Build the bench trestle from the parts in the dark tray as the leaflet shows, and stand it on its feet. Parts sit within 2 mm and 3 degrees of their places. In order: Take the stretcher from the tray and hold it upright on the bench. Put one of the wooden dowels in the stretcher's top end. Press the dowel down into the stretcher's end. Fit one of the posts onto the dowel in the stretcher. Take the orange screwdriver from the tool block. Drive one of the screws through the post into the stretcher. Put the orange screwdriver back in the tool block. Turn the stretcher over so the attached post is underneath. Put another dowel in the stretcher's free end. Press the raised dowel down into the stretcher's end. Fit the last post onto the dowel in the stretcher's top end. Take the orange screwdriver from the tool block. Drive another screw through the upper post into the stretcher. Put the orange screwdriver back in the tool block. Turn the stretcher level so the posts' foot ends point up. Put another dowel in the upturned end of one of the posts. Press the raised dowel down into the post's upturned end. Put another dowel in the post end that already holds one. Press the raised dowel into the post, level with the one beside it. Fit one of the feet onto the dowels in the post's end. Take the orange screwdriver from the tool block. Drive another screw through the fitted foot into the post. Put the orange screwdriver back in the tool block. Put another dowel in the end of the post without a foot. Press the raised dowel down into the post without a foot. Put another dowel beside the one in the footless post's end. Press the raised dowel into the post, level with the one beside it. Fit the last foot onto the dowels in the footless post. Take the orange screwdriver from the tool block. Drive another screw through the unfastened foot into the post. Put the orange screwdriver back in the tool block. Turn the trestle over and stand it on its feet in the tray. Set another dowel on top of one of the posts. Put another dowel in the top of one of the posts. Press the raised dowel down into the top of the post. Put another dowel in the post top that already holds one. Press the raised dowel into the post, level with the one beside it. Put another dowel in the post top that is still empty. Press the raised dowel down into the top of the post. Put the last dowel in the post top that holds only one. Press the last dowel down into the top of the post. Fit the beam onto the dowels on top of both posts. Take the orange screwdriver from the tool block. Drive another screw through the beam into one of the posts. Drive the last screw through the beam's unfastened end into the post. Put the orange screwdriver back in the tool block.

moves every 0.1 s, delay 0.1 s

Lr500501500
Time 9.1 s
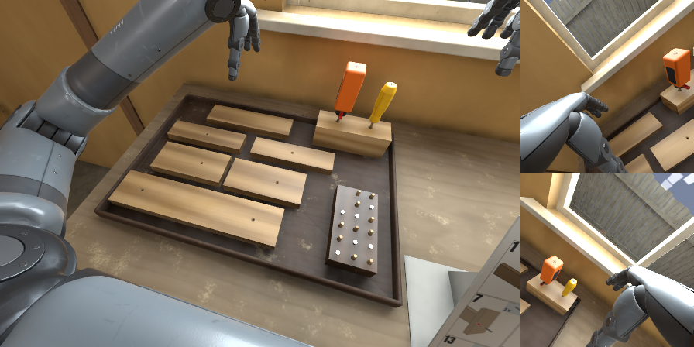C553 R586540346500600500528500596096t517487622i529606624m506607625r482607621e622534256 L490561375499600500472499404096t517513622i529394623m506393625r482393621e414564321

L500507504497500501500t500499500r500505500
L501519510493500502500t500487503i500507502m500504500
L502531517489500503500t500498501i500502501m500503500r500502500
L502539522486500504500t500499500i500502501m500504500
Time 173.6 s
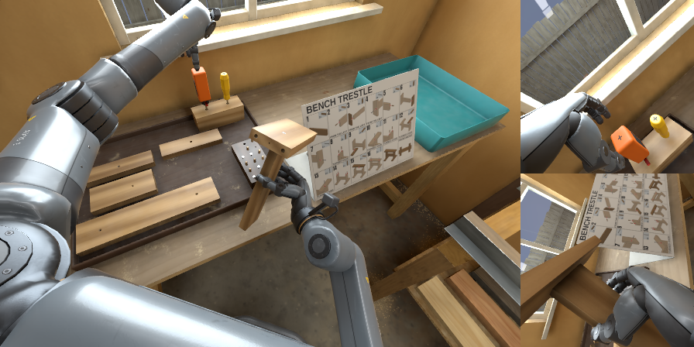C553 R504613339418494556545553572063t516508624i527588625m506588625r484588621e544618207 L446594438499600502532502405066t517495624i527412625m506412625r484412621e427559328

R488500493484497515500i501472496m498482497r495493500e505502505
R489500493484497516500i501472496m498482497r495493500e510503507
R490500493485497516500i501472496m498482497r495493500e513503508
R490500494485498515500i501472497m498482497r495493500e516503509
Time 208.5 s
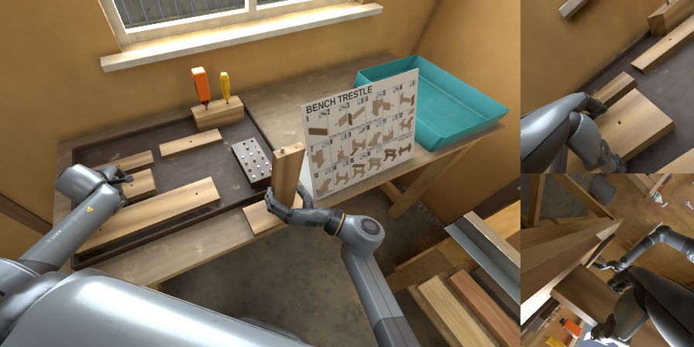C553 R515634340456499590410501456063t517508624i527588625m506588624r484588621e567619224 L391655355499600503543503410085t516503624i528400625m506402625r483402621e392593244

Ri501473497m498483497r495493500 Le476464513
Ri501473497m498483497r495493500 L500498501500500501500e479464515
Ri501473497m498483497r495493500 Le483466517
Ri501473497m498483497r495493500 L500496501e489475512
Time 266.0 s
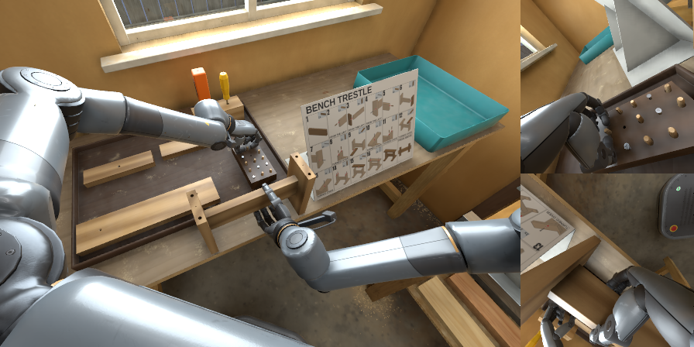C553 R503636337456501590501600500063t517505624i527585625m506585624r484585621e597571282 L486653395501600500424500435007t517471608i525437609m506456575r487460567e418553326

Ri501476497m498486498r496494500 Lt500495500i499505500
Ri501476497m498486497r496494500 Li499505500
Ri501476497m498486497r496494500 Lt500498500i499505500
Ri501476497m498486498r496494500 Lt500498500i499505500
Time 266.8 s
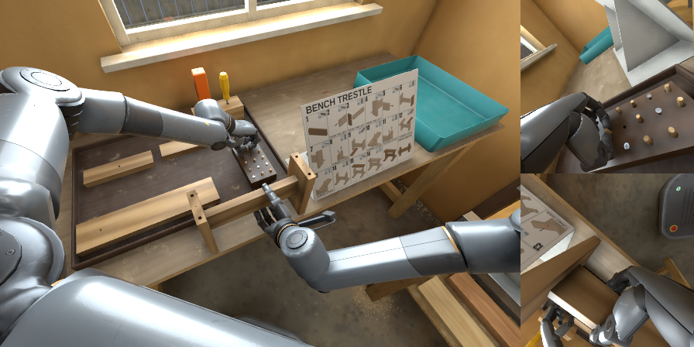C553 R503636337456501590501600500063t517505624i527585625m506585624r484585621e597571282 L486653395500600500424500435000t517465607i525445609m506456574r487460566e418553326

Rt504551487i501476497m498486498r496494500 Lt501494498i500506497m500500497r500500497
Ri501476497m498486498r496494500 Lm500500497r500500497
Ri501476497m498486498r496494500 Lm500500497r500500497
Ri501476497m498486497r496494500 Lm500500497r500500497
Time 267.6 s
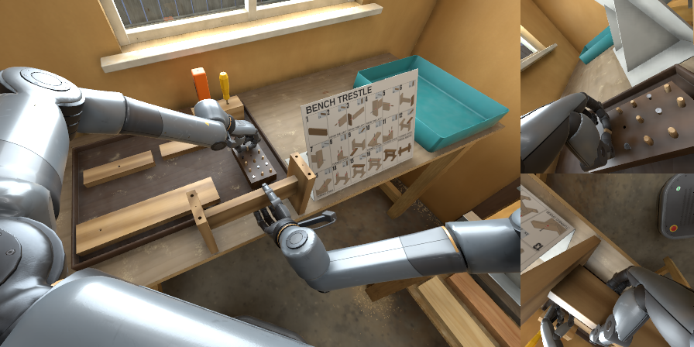C553 R503636337456501590501600500063t517505624i527585625m506585624r484585621e597571282 L486653395500600500424500435000t517464607i525446609m506456567r487460559e418553326

Ri501477497m498486498r496494500 L500491501
Ri501476497m498486497r496494500 L500488501m500499498r500499499
Ri501476497m498486497r496494500 L500484500
Ri501476497m498486498r496494500 L500483500e498484500
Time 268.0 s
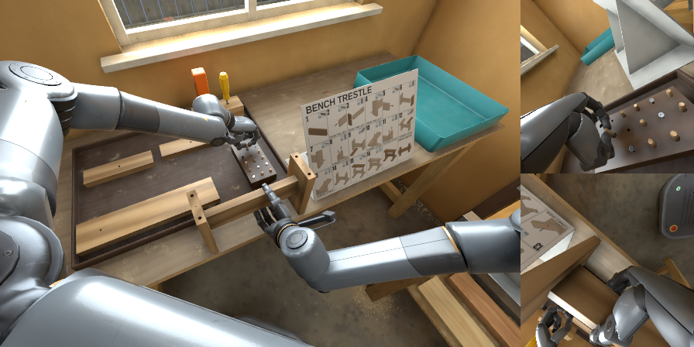C553 R503636337456501590501600500063t517505624i527585625m506585624r484585621e597571282 L486649395500600500424500435000t517464607i525446609m506456565r487458557e417551326

Ri501477497m498486498r496494500 L500481500e498483500
Ri501476497m498486498r496494500 L501479498e493487497
Ri501476497m498486497r496494500 L503478490e489489494
Ri501477497m498486497r496494500 L506475481
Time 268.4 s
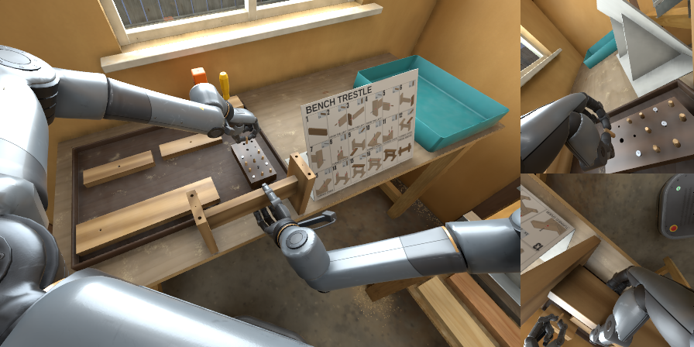C553 R503636336456501590501600500063t517505623i527585625m506585624r484585621e597571282 L486639394501600500424500435000t517464607i525446609m506455563r487458557e415544325

Ri501477497m498486498r496494500 L509468473500500499500
Ri501477497m498486498r496494500 L512464468501500499500
Ri501476497m498486498r496494500 L515462467501500499500
Ri501476497m498486497r496494500 L517462468500500499500
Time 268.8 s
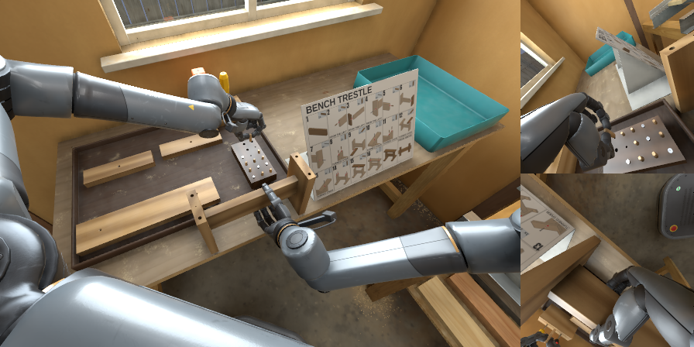C553 R503636337456501590501600500063t517505624i527585625m506585624r484585621e597571283 L491625382501600502424502435000t517464607i525446609m506455563r487458557e407539320

Ri501476497m498486497r496494500 L520461470500501499500
Ri501476497m498486497r496494500 L523463471500501499500
Ri501477497m498486498r496494500 L529469471500500499500e504489501
Ri501477497m498486498r496494500 L535478472500500498500e510494507
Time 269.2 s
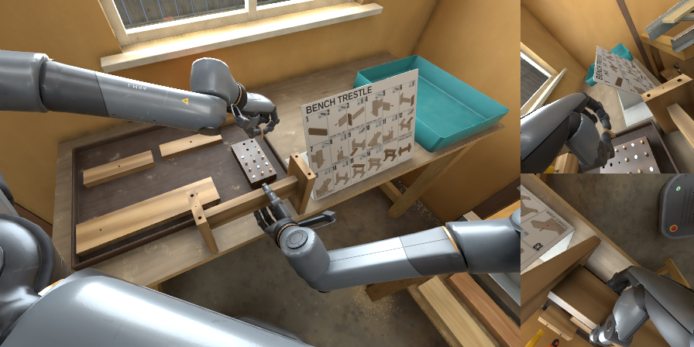C553 R503636337456501590501600500063t517505624i527585625m506585624r484585621e597571282 L499610370503600503424504435000t517464607i525446609m506455563r487458557e403534316

Ri501476497m498486498r496494500 L541494474
Ri501476497m498486497r496494500 L542507478500500499500
Ri501476497m498486497r496494500 L533511485501500499500
Ri501476497m498486497r496494500 L521508491
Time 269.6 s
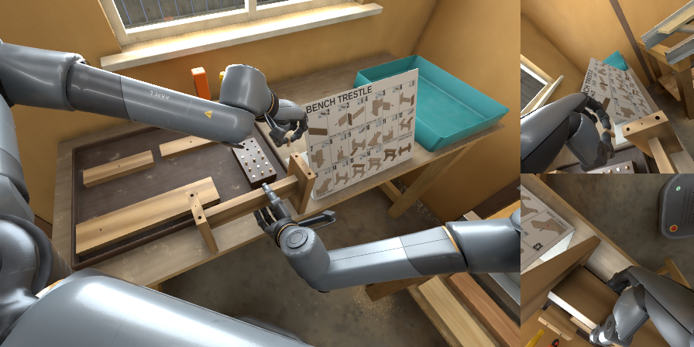C553 R503635337456501590501600500063t517505623i527585625m506585624r484585621e597571283 L517606358505600503424506435000t517464607i525446609m506455563r487458557e410535321

Ri501477497m498486498r496494500 L511505495
Ri501477497m498486498r496494500 L504503498
Ri501476497m498486498r496494500
Ri501476497m498486497r496494500
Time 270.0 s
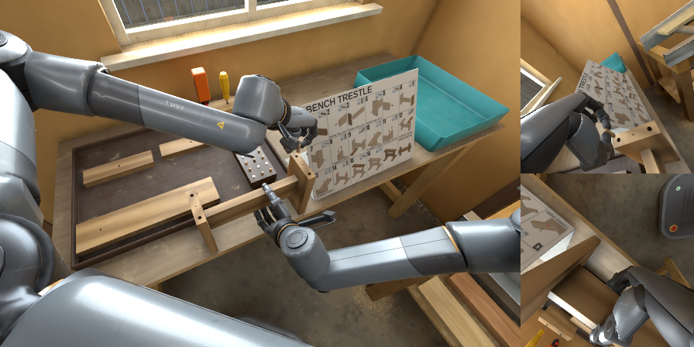C553 R503635337456501590501600500063t517505623i527585625m506585624r484585621e597571282 L522608356505600504424507435000t517464607i525446609m506455563r487458557e414538324

Ri501476497m498486497r496494500
Ri501477497m498486498r496494500
Ri501477497m498486498r496494500
Ri501477497m498486498r496494500
Rt505551487i501476497m498486497r496494500 L500501500
Ri501476497m498486497r496494500 L500504500499500501500
Ri501476497m498486497r496494500 L499506499498500502500
Ri501476497m498486498r496494500 L499506500499500502500
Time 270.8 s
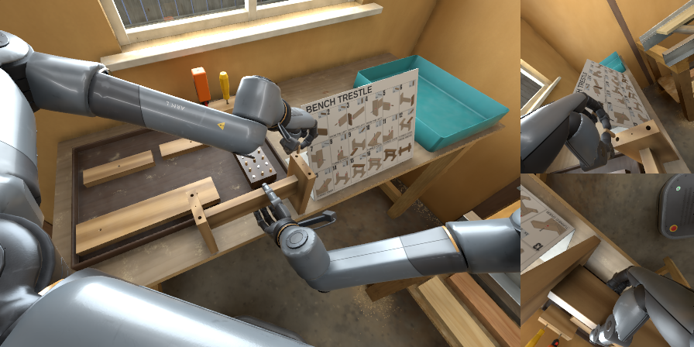C553 R503635337456501590501600500063t517505624i527585625m506585624r484585621e597571283 L522609356504600503424505435000t517464607i525446609m506455563r487458557e414538324

Ri501477497m498486498r496494500 L500505500
Ri501477497m498486498r496494500 L500504501
Ri501476497m498486497r496494500 L499503501
Ri501476497m498486497r496494500 L500504501
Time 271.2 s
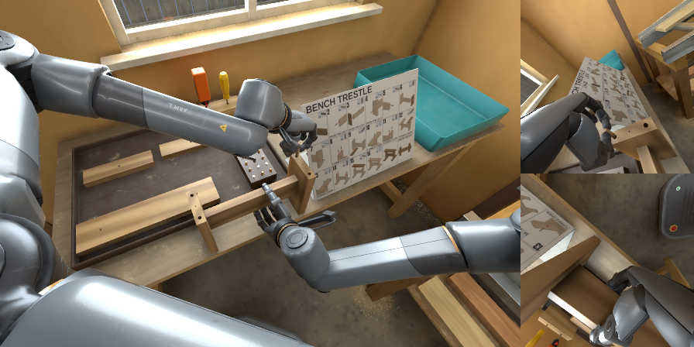C553 R503635337456501590501600500063t517505624i527585625m506585624r484585621e597571283 L522611356503600503424504435000t517464607i525446609m506455563r487458557e415539325

Ri501476497m498486498r496494500 L500504501
Ri501476497m498486498r496494500 L500504501
Ri501477497m498486498r496494500 L500504500
Ri501476497m498486497r496494500 L500504500
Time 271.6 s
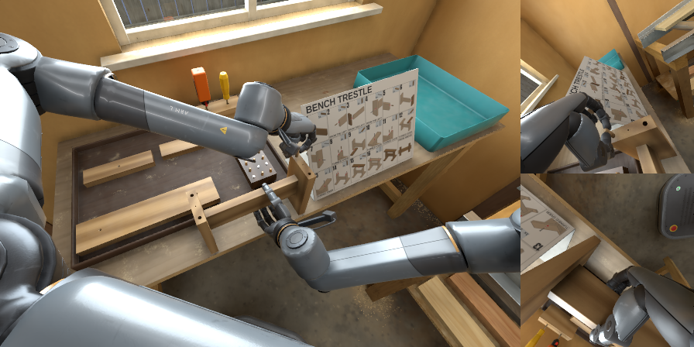C553 R503635337456501590501600500063t517505624i527585625m506585624r484585621e597571283 L522612356503600503424504435000t517464607i525446609m506455563r487458557e415540325

Ri501476497m498486497r496494500 L500504500
Ri501476497m498486498r496494500
Ri501476497m498486498r496494500
Ri501476497m498486498r496494500
Ri501476497m498486497r496494500
Ri501476497m498486497r496494500
Ri501476497m498486498r496494500
Ri501476497m498486498r496494500 L500500501
Ri501476497m498486498r496494500
Ri501476497m498486497r496494500
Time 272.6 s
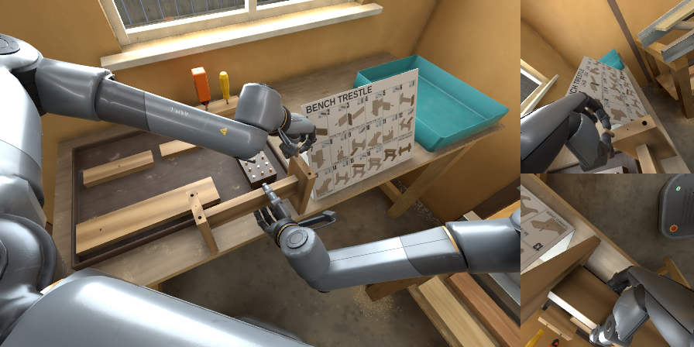C553 R503635337456501590501600500063t517505624i527585625m506585624r484585621e597571283 L522612356503600503424504435000t516464607i525446609m506455563r487458557e415540325

Ri501476497m498486497r496494500
Ri501476497m498486498r496494500 Lt502496498i500504497r500499500
Ri501476497m498486498r496494500 Lt501498499i500502499
Ri501476497m498486498r496494500 Lt500501500i500499500r500501500
Ri501476497m498486497r496494500 Lt500501500r500501500
Ri501476497m498486497r496494500 Lt500502500i500498500
Ri501476497m498486498r496494500 Lt500502500i500497500
Ri501476497m498486498r496494500 Lt500505500i501494500m500500501r500500501
Ri501476497m498486498r496494500 Lt501506500i501492500m500501505r500501505
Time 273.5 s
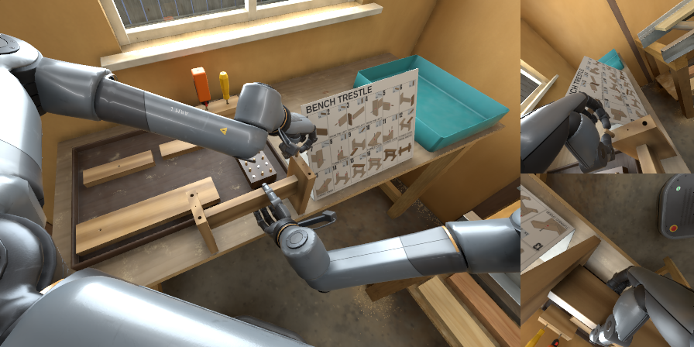C553 R503635337456501590501600500063t517505624i527585625m506585624r484585621e597571282 L522612356503600503424504435001t516467607i525443609m506455563r487458557e415540325

Ri501476497m498486497r496494500 Lt501504500m500500506r500502506
Ri501476497m498486497r496494500 Lm500500506r500501506
Ri501476497m498486498r496494500 Lm500500506r500500505
Ri501476497m498486498r496494500 L500495500m500501505
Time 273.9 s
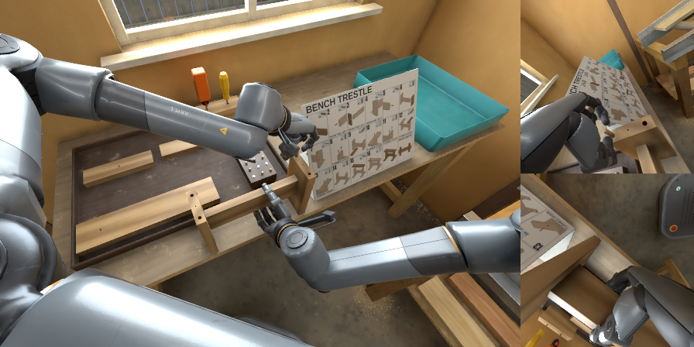C553 R503635337456501590501600500063t517505624i527585625m506585624r484585621e597571283 L522612356503600503424504435009t517472607i526436609m506456570r487460564e415540325

Ri501476497m498486498r496494500 L499489500r500500502
Ri501476497m498486498r496494500 L494490498
Ri501476497m498486497r496494500 L489495496m500500501
Ri501476497m498486497r496494500 L488499497
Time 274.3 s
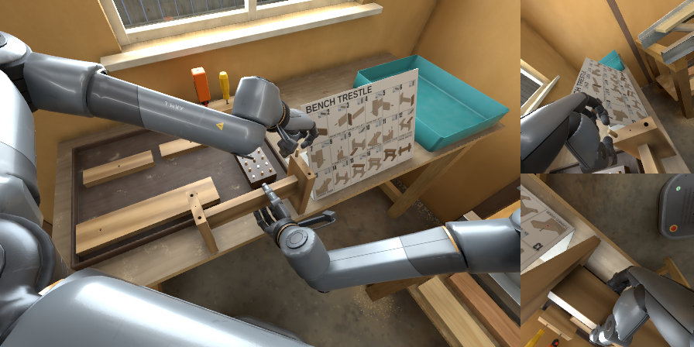C553 R503635337456501590501600500063t517505624i527585625m506585625r484585621e597571282 L520609355503600503424504435009t517472607i526436609m506457574r487460566e414538324

Ri501476497m498486497r496494500 L491500498
Ri501476497m498486498r496494500 L496503499
Ri501476497m498486498r496494500 L499505501500500500500
Ri501476497m498486498r496494500 L500507501
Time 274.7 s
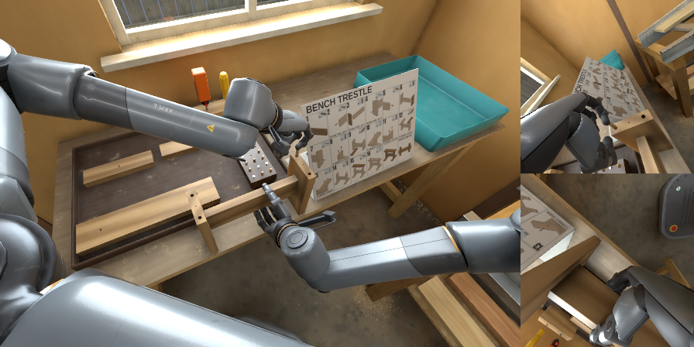C553 R503635337456501590501600500063t517505624i527585625m506585624r484585621e597571283 L517609354503600503424504435009t517472607i526436608m506456575r487460566e411538322

Ri501476497m498486497r496494500 L499510501i500500501
Ri501476497m498486497r496494500 L499513500
Ri501476497m498486497r496494500 L499515500i500499503
Ri501476497m498486498r496494499 L499518500
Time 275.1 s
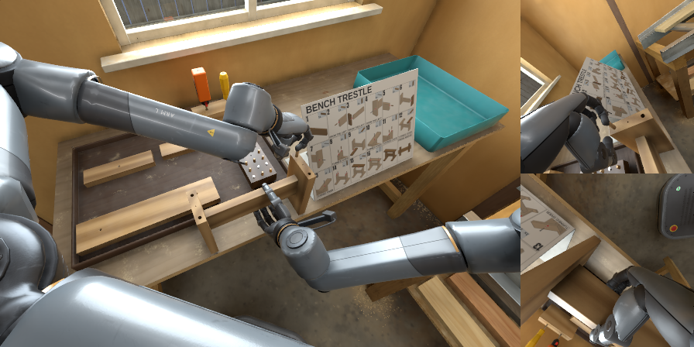C553 R503636337456501590501600500063t517505624i527585625m506585624r484585621e597571283 L518611354504600504424506435008t517472607i525437606m506456575r487460566e411540323

Ri501476497m498486498r496494499 L498520500
Ri501476497m498486498r496494500 L497522499i500496505
Ri501476497m498486497r496494500 L497524499i500495506
Ri501476497m498486497r496494500 Li500495507
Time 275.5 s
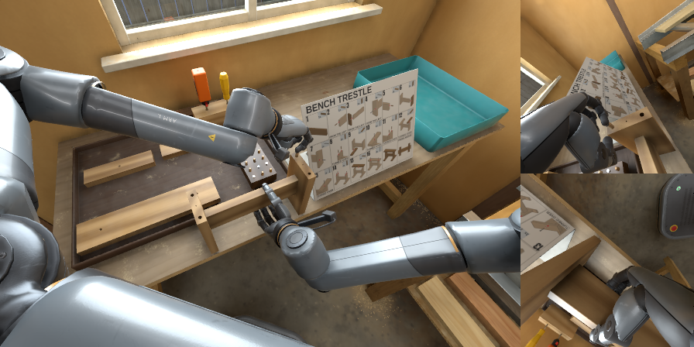C553 R503636337456501590501600500063t517505624i527585625m506585625r484585621e597571283 L518613355505600505424507435007t517472607i525439605m506456575r487460566e411542323

Ri501476497m498486497r496494500 Li500494509
Ri501476497m498486498r496494500 Li500493510
Ri501476497m498486498r496494500 L496520499i500492510
Ri501476497m498486498r496494500 Li501491510
Ri501476497m498486497r496494500 Li501490510
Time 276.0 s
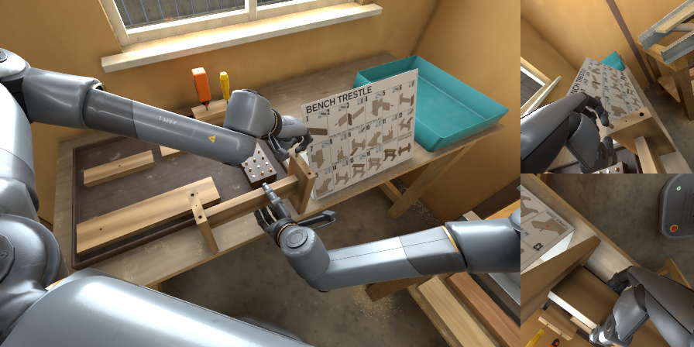C553 R503636337456500590501600500063t517505624i527585625m506585625r484585621e597571283 L518613355506600505424508435007t517472607i525439605m506456575r487460566e411542323

Ri501476497m498486497r496494500 L496520499i501489510
Ri501476497m498486497r496494500 L497511499i501489510
Ri501476497m498486498r496494500 L497500499i501489510e503490501
Ri501476497m498486498r496494500 L498493500
Ri501476497m498486498r496494500 L500487501i501491505
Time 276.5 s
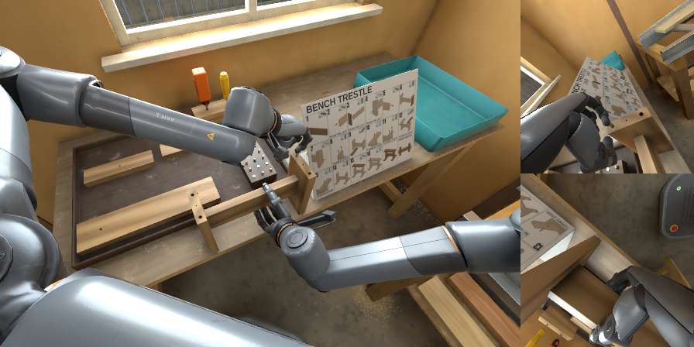C553 R503636337456501590501600500063t517505624i527585625m506585624r484585621e598571283 L517612354505600504424506435009t517472607i525436611m506456575r487460566e411540323

Ri501476497m498486498r496494500 L501481502
Ri501476497m498486497r496494500 L499479502t500499501i501489499
Ri501476497m498486497r496494500 L490492507500502501500i501496494
Ri501476497m498486497r496494500 L479510515500504501500i500503493
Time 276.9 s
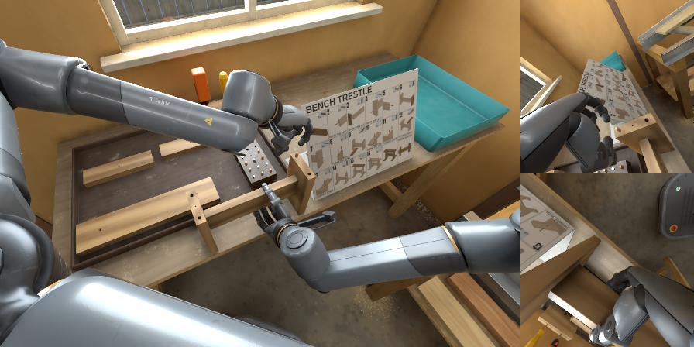C553 R503636336456501590501600500063t517505624i527585625m506585625r484585621e597571282 L517604354504600503424505435014t517472607i526425616m506456575r487460566e410535321

Ri501476497m498486498r496494500 L470523524499505501500t500499500i499508495
Ri501476497m498486498r496494500 L466531529499506501500i499508499
Ri501476497m498486498r496494500 L470535533499506500500t500500499
Ri501476497m498486497r496494500 L476539535499507501500t500501500i500505500e507506506
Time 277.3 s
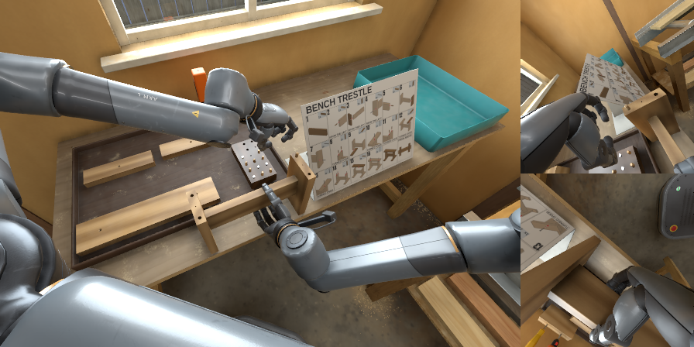C553 R503636337456501590501600500063t517505624i527585625m506585625r484585621e597571283 L506612363502600502419503441011t517471608i526430609m506456575r487460566e405536318

Ri501476497m498486497r496494500 L484541537500507501500i500505500e517506513
Ri501476497m498486497r496494500 L490542538500507501500t500503500i500502499
Ri501476497m498486498r496494500 L495543538500506501500t501493497i499509496m500500498r500500499
Ri501476497m498486498r496494500 L498541537500506501500t500499500i500501500m500499500r500500501
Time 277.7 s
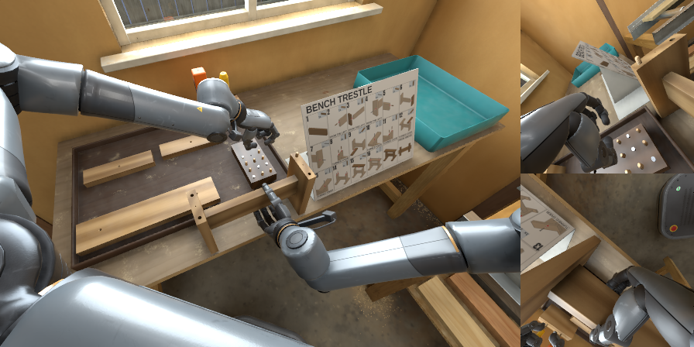C553 R503636337456501590501600500063t517505624i527585625m506585624r484585621e597571283 L498628376501600500414502448009t517471608i526435609m506456575r487460566e411538323

Ri501476497m498486498r496494500 L499533529500505501500t501493497i500507497m500500499r500500499
Ri501476497m498486498r496494500 L500521519500503501500t499502501i500497502m500500501r500500501
Ri501476497m498486498r496494500 L499513510
Ri501476497m498486497r496494499 L499506505501501500500
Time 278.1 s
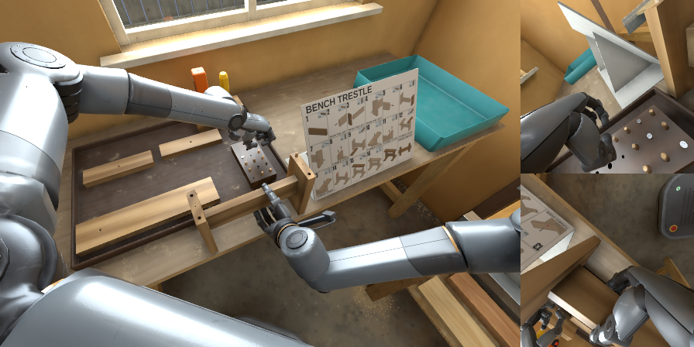C553 R503635336456501590501600500063t517505624i527585625m506585625r484585621e597571282 L497643389501600500410500455002t518467606i525441607m506456574r487460566e422547328

Ri501476497m498486497r496494499 L500502502t500502501
Ri501476497m498486497r496494500
Ri501476497m498486498r496494500
Ri501476497m498486498r496494500
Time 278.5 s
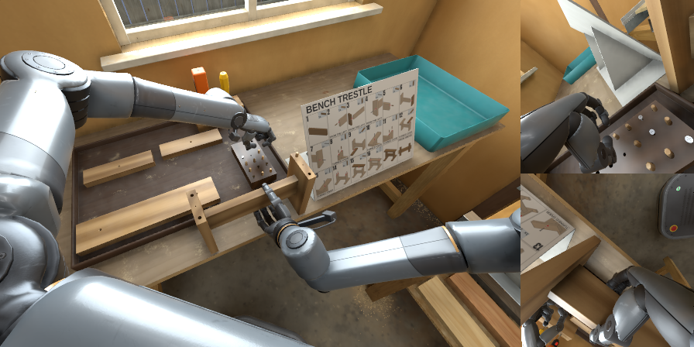C553 R503635337456501590501600500063t517505624i527585625m506585624r484585621e597571282 L497645391500600500410500457007t517470608i525437609m506456575r487460567e423548329

Ri501476497m498486498r496494500
Ri501476497m498486498r496494500
Ri501476497m498486497r496494500 L500501501
Ri501476497m498486497r496494500 L500503501
Ri501476497m498486497r496494500 L499506500499500500500
Ri501476497m498486498r496494500 L499508500
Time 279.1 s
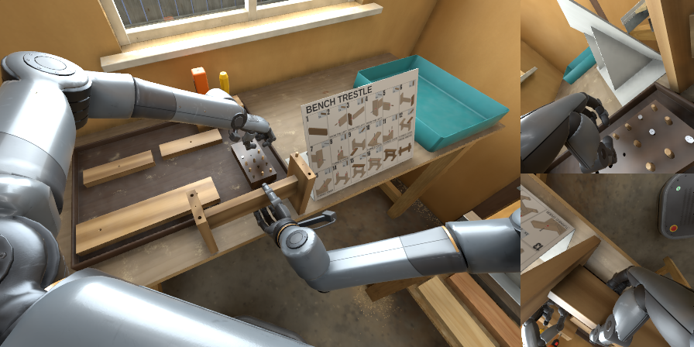C553 R503635337456501590501600500063t517505624i527585625m506585624r484585621e597571283 L497646391500600500410500457007t517471608i525437609m506456575r487460567e423549329

Ri501476497m498486498r496494500 L499509500
Ri501476497m498486498r496494500 L500510501
Ri501476497m498486497r496494500 L500511501
Ri501476497m498486497r496494500 L500509501
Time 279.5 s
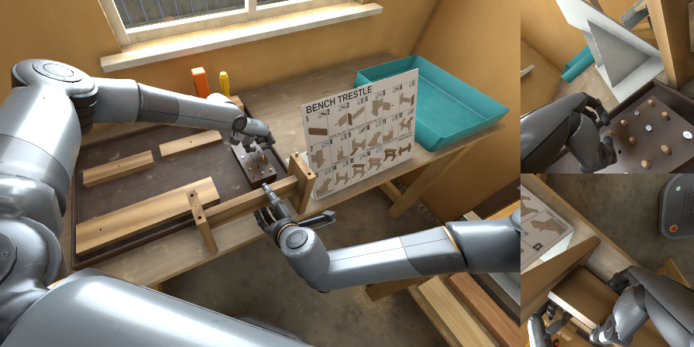C553 R503635337456501590501600500063t517505624i527585625m506585625r484585621e597571283 L496650391500600500410500457007t517471608i525437609m506456575r487460567e424551329

Ri501476497m498486497r496494500 L500506501
Ri501476497m498486498r496494500 L500504501
Ri501476497m498486498r496494500
Ri501476497m498486498r496494500
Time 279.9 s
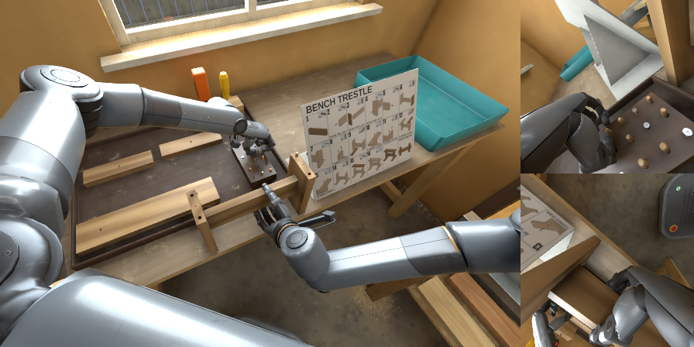C553 R503635337456501590501600500063t517505624i527585625m506585624r484585621e597571283 L497652391500600500410500457007t517471608i525437609m506456575r487460567e425554329

Ri501476497m498486497r496494500 Lt500497500i500502500
Ri501476497m498486497r496494500 Lt500494500i499505500
Ri501476497m498486498r496494500
Ri501476497m498486498r496494500 Li499505500
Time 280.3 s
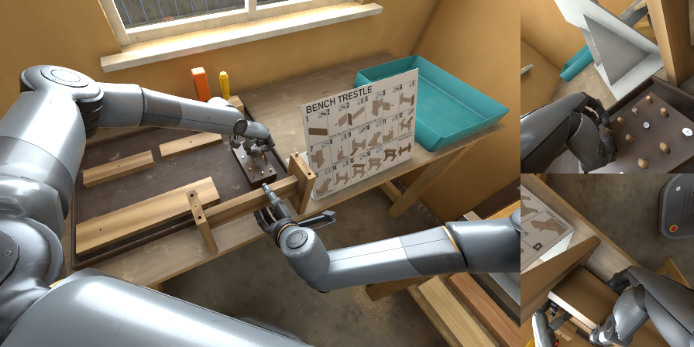C553 R503635337456501590501600500063t517505624i527585625m506585624r484585621e597571283 L497652391500600500410500457002t517467608i525440609m506456575r487460567e425554329

Ri501476497m498486498r496494500 Lt500498500i499505500
Ri501476497m498486497r496494500 Lt500498500i499505500
Ri501476497m498486497r496494500 Lt500502499i500501499
Ri501476497m498486497r496494500 Lt501499498i500502498m500500499r500500499
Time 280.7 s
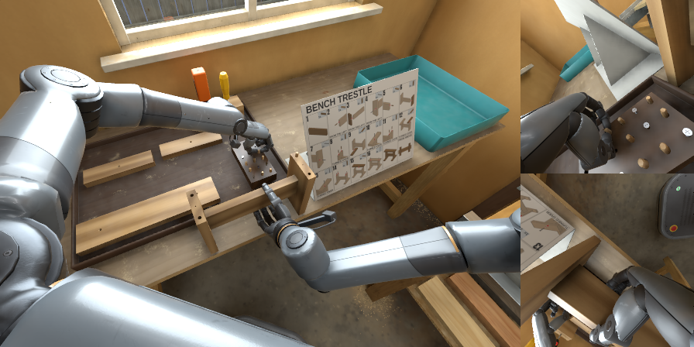C553 R503635337456501590501600500063t517505624i527585625m506585624r484585621e597571283 L497652391500600500410500457000t517465608i525445610m506456575r487460567e425554329

Ri501476497m498486498r496494500 Lt501496497i500504497m500500497r500500497
Ri501476497m498486498r496494500 Lt501494497i500505497
Ri501476497m498486498r496494500 Lt501495498m500500497r500500497
Ri501476497m498486497r496494500 Lt501495499i500505498m500500497r500500497
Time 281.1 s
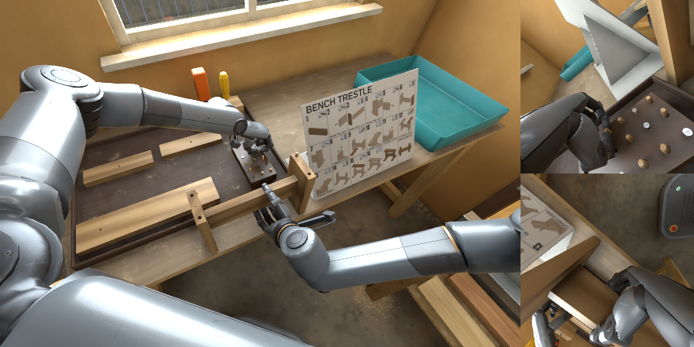C553 R503635337456501590501600500063t517505624i527585625m506585625r484585621e597571283 L497652391500600500410500457000t517464606i525446608m506456572r487460564e425554329

Ri501476497m498486497r496494499 Lm500500497r500500497
Ri501476497m498486498r496494499 Lm500500497r500500497
Ri501476497m498486498r496494500 Lt501495498m500500497r500500497
Ri501476497m498486498r496494500
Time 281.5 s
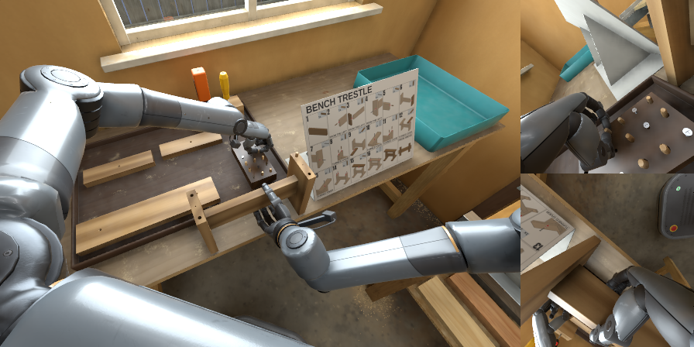C553 R503635337456501590501600500063t517505624i527585625m506585624r484585621e597571283 L497652391500600500410500457000t517464607i525446609m506456568r487460560e425554329

Ri501476497m498486497r496494500 Lm500500497r500499498
Ri501476497m498486497r496494500
Ri501476497m498486498r496494500
Ri501476497m498486498r496494500 L500499500m500499498r500499498
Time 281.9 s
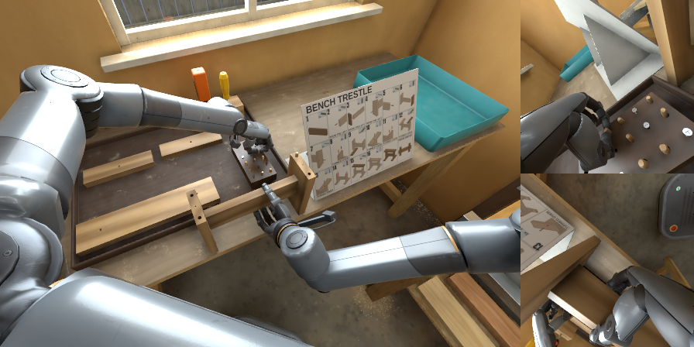C553 R503635337456501590501600500063t517505624i527585625m506585624r484585621e597571283 L497652391500600500410500457000t517464607i525446609m506456565r487459558e425554329

Ri501476497m498486498r496494500 L500496500
Ri501476497m498486497r496494500 L500492501
Ri501476497m498486497r496494500 L499489501
Ri501476497m498486498r496494500 L500486500e497488500
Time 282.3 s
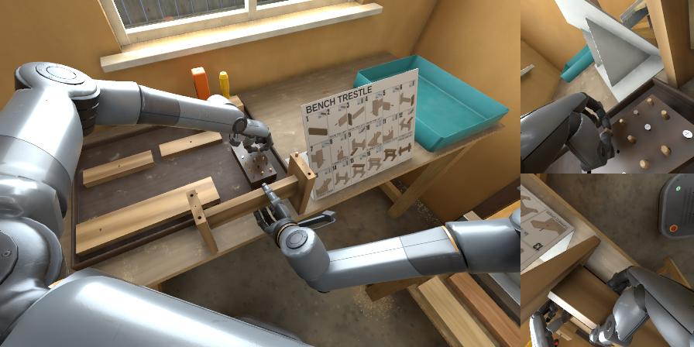C553 R503635336456501590501600500063t517505624i527585625m506585624r484585621e597571282 L497651391500600500410500457000t517464607i525446609m506455563r487458556e424552329

Ri501476497m498486498r496494500 L500484500e499485501
Ri501476497m498486498r496494500 L500482501e496486499
Ri501476497m498486497r496494500 L500480500e495488499
Ri501476497m498486497r496494500 L502476494e491485497
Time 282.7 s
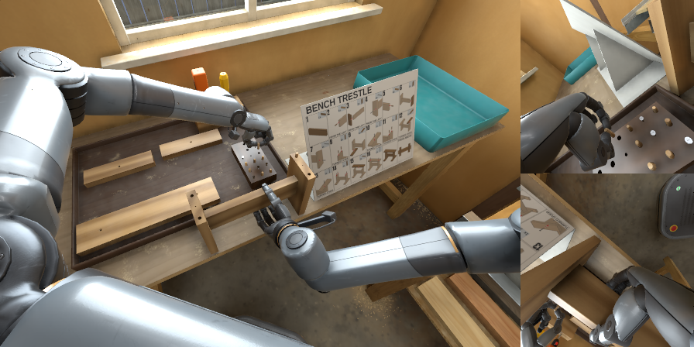C553 R503636337456501590501600500063t517505624i527585625m506585625r484585621e597571282 L496644391500600500410500457000t517464607i525446609m506455563r487458556e423547329

Ri501476497m498486497r496494500 L503473485e488477494
Ri501476497m498486498r496494500 L505466476t502494498i500506497r500499500
Ri501477497m498486498r496494500 L506459469500500499500
Ri501477497m498486498r496494500 L508455465
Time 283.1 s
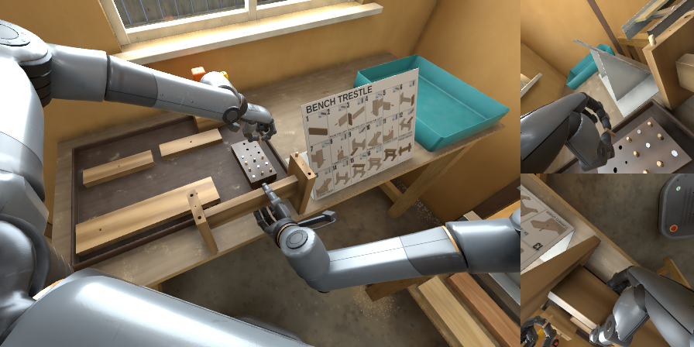C553 R503635336456501590501600500063t517505623i527584625m506585624r484585621e597571282 L498631385500600500410500457000t517464607i525446609m506455563r486458556e418537326

Ri501477497m498486497r496494499 L510456463500500499500
Ri501477497m498486497r496494499 L515460462500500499500
Ri501477497m498486498r496494500 L519464461500500499500
Ri501477497m498486498r496494500 L526472460500501499500
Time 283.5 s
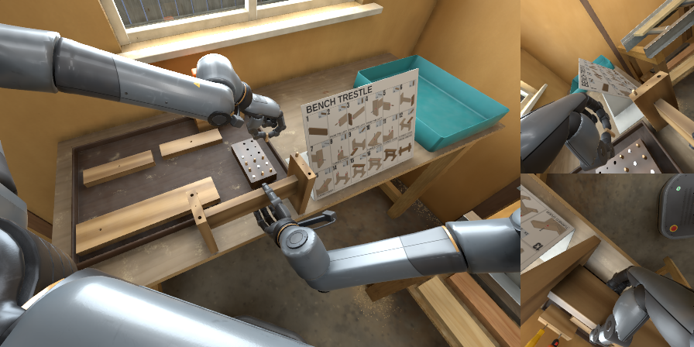C553 R503635337456501590501600500063t517505624i527585625m506585624r484585621e597571283 L503612370502600501410502456000t517464607i525446609m506455563r486457556e409527319

Ri501477497m498486498r496494500 L532482458500501499500
Ri501476497m498486497r496494500 L538496460500500498500
Ri501476497m498486497r496494500 L542508464e521513518
Ri501476497m498486497r496494500 L536513472
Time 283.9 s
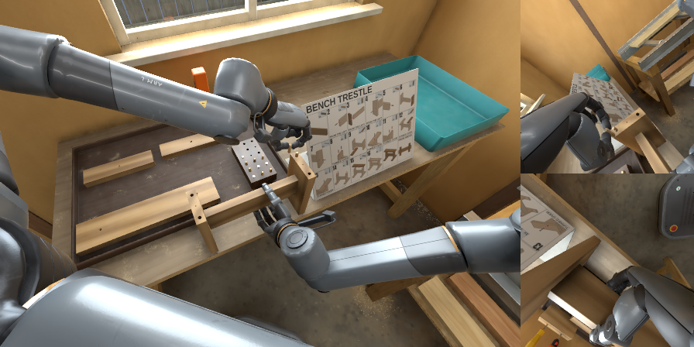C553 R503635337456501590501600500063t517505624i527584625m506585624r484585621e597571283 L518604350504600502410505456000t517464607i525446609m506455563r486457556e410528320

Ri501477497m498486498r496494500 L525511482500501499500
Ri501477497m498486498r496494500 L514507490
Ri501477497m498486498r496494500 L506503496
Ri501477497m498486497r496494500 L502501499
